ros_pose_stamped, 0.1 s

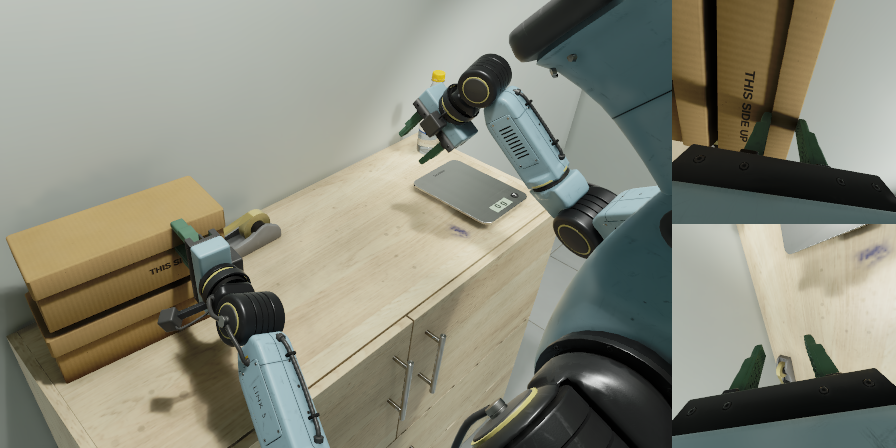R 575 -299 218, 58 1 -82, -81 -3 -58, 55. L 640 180 207, 99 -12 -1, 1 -1 100, 35. Camera -23 504 782, 56 -56 -61, -69 -72 2
right_pose: {position: {x: 0.5753, y: -0.2991, z: 0.2184}, orientation: {x: -0.686, y: 0.661, z: -0.214, w: 0.216}}
right_gripper: {position: 0.0551}
left_pose: {position: {x: 0.6395, y: 0.1800, z: 0.2072}, orientation: {x: 0.533, y: 0.470, z: 0.468, w: 0.525}}
left_gripper: {position: 0.0349}

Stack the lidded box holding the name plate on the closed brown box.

right_pose: {position: {x: 0.5750, y: -0.2994, z: 0.2186}, orientation: {x: -0.686, y: 0.661, z: -0.214, w: 0.216}}
left_pose: {position: {x: 0.6398, y: 0.1815, z: 0.2055}, orientation: {x: 0.530, y: 0.464, z: 0.474, w: 0.528}}
left_gripper: {position: 0.0249}
